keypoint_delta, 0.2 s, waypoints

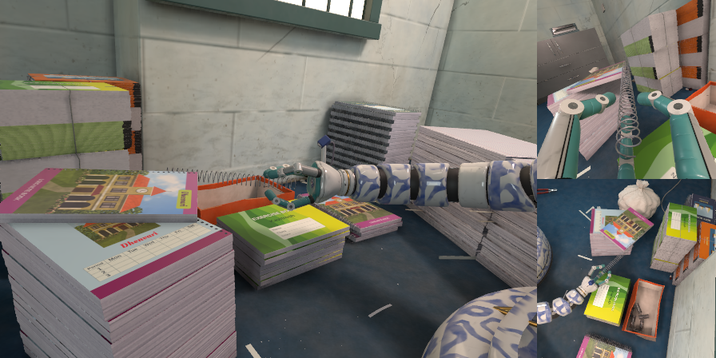R 30 246 700, -98 0 -19, -13 75 65, 36, tips 0 -26 147, 23 13 146, -22 13 146. Camera 480, 3 33 94, 100 -9 0

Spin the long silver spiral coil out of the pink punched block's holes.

R501501500494481528505517471t500500500i500499501m500500500
